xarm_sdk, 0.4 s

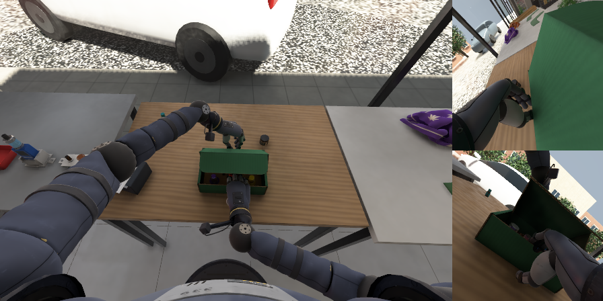R 423 -20 38, 50 3 -87, 87 4 50, 54, tips 15 12 124, 21 82 125, 4 81 125, -12 82 122, -28 84 109. L 592 -32 70, -9 -8 -99, -19 98 -7, 8, tips 15 -35 124, 21 -58 126, 4 -58 125, -12 -59 122, -27 -61 109. Base. Head 0 54. Camera 122 0 706, 58 0 -81, 0 -100 0
right.set_servo_cartesian([422.8, -19.7, 37.7, 150.0, -0.4, 92.6])
right.set_gripper_position(482)
right.move_thumb(14.9, 11.8, 124.0)
right.move_index(20.9, 81.9, 125.4)
right.move_middle(3.9, 80.5, 125.5)
right.move_ring(-12.4, 81.7, 121.9)
right.move_little(-27.5, 84.3, 109.3)
left.set_servo_cartesian([592.4, -32.2, 70.1, -176.2, -5.7, -169.5])
left.set_gripper_position(72)
left.move_thumb(14.6, -35.0, 124.2)
left.move_index(21.0, -57.8, 126.1)
left.move_middle(3.9, -58.4, 124.9)
left.move_ring(-12.4, -59.3, 121.9)
left.move_little(-27.1, -60.8, 109.1)
base.move(0.0, 0.0, 0.0)
head.move(0.1, 54.4)

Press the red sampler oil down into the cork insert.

right.set_servo_cartesian([427.7, -19.6, 40.4, 150.2, -0.4, 92.5])
right.set_gripper_position(519)
right.move_thumb(15.0, 11.7, 124.0)
right.move_index(20.9, 85.0, 124.4)
right.move_middle(3.9, 85.0, 125.6)
right.move_ring(-12.3, 81.9, 121.9)
right.move_little(-27.3, 83.9, 109.3)
left.set_servo_cartesian([592.3, -32.0, 69.6, -176.2, -5.8, -169.5])
left.set_gripper_position(71)
left.move_thumb(17.4, -35.1, 125.1)
left.move_index(21.0, -57.8, 125.1)
left.move_middle(4.0, -58.0, 124.9)
base.move(0.1, 0.0, 0.0)
head.move(0.0, 54.3)
